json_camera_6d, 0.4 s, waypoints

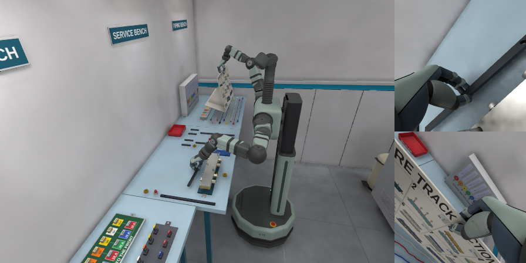R 223 -508 1857, 30 87 40, -92 14 37, 0, tips 13 31 104, 18 41 105, 3 42 105, -11 41 102. L -2 225 1293, 7 88 47, 96 7 -26, 9, tips 12 -27 105, 21 -48 106, 6 -49 105, -8 -36 47. Base. Camera 842, -6 -88 -48
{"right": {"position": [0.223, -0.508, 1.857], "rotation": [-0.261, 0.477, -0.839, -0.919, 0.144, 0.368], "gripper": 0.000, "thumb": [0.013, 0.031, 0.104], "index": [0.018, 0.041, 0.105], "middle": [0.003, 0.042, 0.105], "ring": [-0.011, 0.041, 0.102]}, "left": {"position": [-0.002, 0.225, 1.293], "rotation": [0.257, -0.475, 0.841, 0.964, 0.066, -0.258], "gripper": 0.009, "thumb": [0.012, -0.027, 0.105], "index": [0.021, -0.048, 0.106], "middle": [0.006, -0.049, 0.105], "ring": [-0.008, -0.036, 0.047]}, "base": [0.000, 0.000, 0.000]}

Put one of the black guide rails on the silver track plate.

{"right": {"position": [0.223, -0.508, 1.857], "rotation": [-0.261, 0.476, -0.840, -0.919, 0.144, 0.368], "gripper": 0.000, "thumb": [0.015, 0.055, 0.094], "index": [0.015, 0.023, 0.095], "middle": [0.004, 0.039, 0.104], "ring": [-0.010, 0.037, 0.100]}, "left": {"position": [-0.012, 0.237, 1.256], "rotation": [0.256, -0.473, 0.843, 0.966, 0.085, -0.246], "gripper": 0.000, "thumb": [0.015, -0.050, 0.096], "index": [0.018, -0.037, 0.101], "middle": [0.005, -0.040, 0.101], "ring": [-0.008, -0.036, 0.046]}, "base": [0.000, 0.000, 0.000]}
